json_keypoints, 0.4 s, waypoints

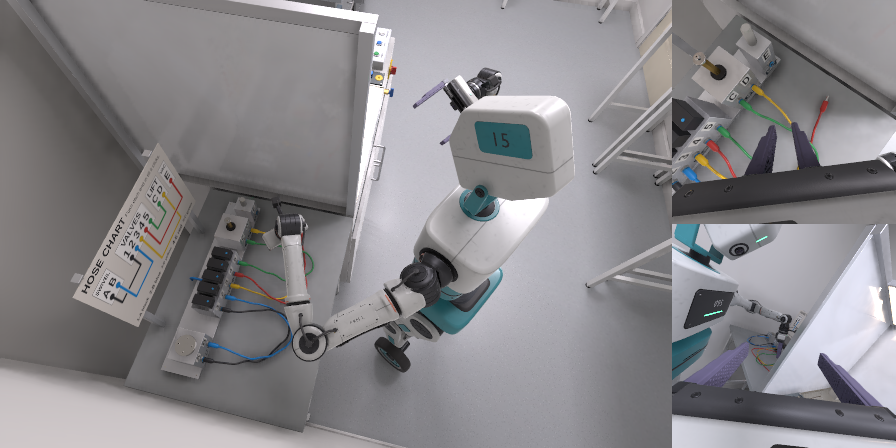R 341 -171 354, 11 99 -7, 92 -8 39, 128. L 487 354 103, 34 -4 -94, -22 -97 -4, 28. Base. Camera 8 609 1243, 30 -33 -89, -72 -69 1
{"right": {"points": [326.9, -290.1, 361.9, 272.7, -165.5, 324.6, 408.4, -177.0, 382.4]}, "left": {"points": [446.2, 359.3, 215.3, 481.8, 330.6, 101.7, 492.6, 377.7, 103.6]}, "base": [0.0, 0.0, 0.000]}

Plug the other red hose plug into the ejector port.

{"right": {"points": [327.0, -290.3, 361.8, 272.8, -165.6, 324.5, 408.6, -177.2, 382.3]}, "left": {"points": [453.6, 289.1, 184.1, 474.0, 248.3, 70.5, 505.5, 284.8, 73.3]}}
